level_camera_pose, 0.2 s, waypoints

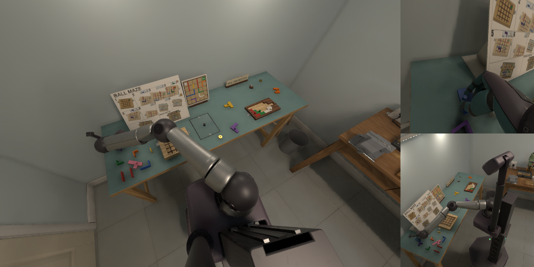R -520 762 444, -37 92 12, 32 0 95, 4, tips 15 34 125, 15 62 125, 6 44 74, -10 40 66, -22 39 60. Base. Camera 790, 0 84 54, 100 0 0
R370691361463592512532500595004t500500500i500500500m500500500r500500500l500500500 B500500500

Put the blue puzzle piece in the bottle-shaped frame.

R370691361463592512532500595000t500506500i501494500r500500499l500500499
